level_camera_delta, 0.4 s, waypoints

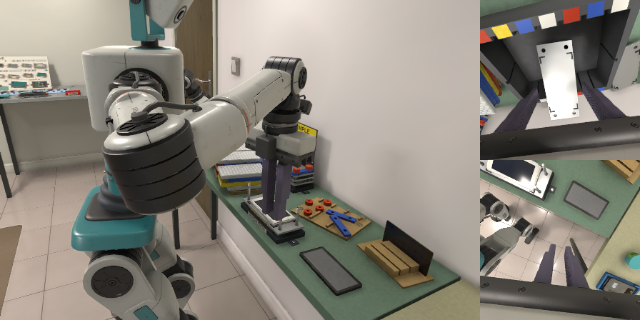R 75 324 549, 0 100 0, 67 0 -74, 20. L -87 391 1353, 48 83 26, -43 -3 90, 93. Base. Camera 500, 1 37 93, 100 -2 0

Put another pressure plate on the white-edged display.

R500500500 L525541514500500500500 B500500500
